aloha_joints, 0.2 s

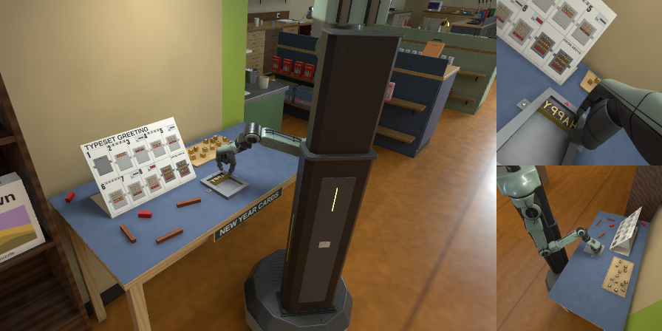R joints -88 -13 121 -27 -79 42, 172 389 56, 3 3 -100, 72 70 4, 19, tips 20 30 148, 20 83 150, 8 52 88, -13 49 80. Torso joints 721. Base. Camera -1082 460 835, 85 -12 -51, -11 -99 4
[-1.536, -0.223, 2.108, -0.466, -1.373, 0.737, 0.17, 0.020, 0.030, 0.148, 0.020, 0.083, 0.150, 0.008, 0.052, 0.088, -0.013, 0.049, 0.080, 0.721, 0.000, 0.000, 0.000]

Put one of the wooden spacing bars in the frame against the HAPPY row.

[-1.550, -0.204, 2.095, -0.424, -1.349, 0.663, 0.28, 0.020, 0.020, 0.148, 0.019, 0.092, 0.150, 0.008, 0.053, 0.089, -0.013, 0.049, 0.080, 0.721, 0.000, 0.000, 0.000]
